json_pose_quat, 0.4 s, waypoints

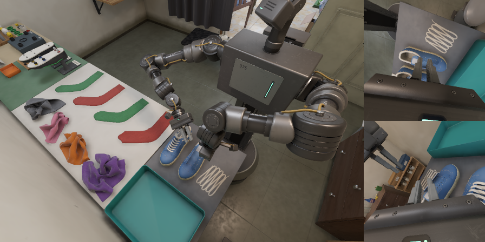R 465 -108 179, 42 82 -40, 64 -58 -51, 16. L 470 23 217, -16 0 -99, 98 15 -16, 12. Base. Camera 767 148 920, -41 -39 -83, -65 76 -4
{"right": {"position": [0.465, -0.108, 0.179], "rotation": [0.409, -0.808, -0.210, -0.368], "gripper": 0.016}, "left": {"position": [0.470, 0.023, 0.217], "rotation": [0.062, -0.648, -0.757, 0.052], "gripper": 0.012}, "base": [0.000, 0.000, 0.000]}

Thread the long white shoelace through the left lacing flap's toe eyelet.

{"right": {"rotation": [0.408, -0.809, -0.208, -0.368]}, "left": {"position": [0.519, 0.029, 0.164], "rotation": [0.101, -0.365, -0.924, 0.044], "gripper": 0.011}, "base": [0.000, 0.000, 0.001]}
